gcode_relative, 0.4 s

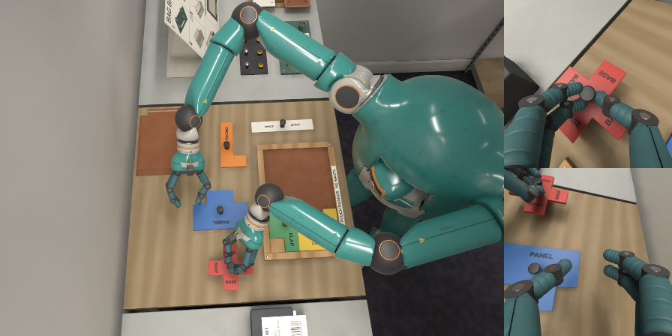R 524 -411 104, 56 43 -70, 75 -62 22, 41, tips 0 -30 145, 12 28 146, -12 28 146. L 566 -202 68, 68 7 -73, -12 -97 -21, 10, tips 0 15 144, 12 -14 145, -12 -8 146. Base. Camera 701 -30 1158, -32 -27 -91, -67 74 2

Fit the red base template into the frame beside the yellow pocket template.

T2 G91 G1 X-17.7 Y3.6 Z6.6 A0.2 B1.0 C-4.7 S0.0
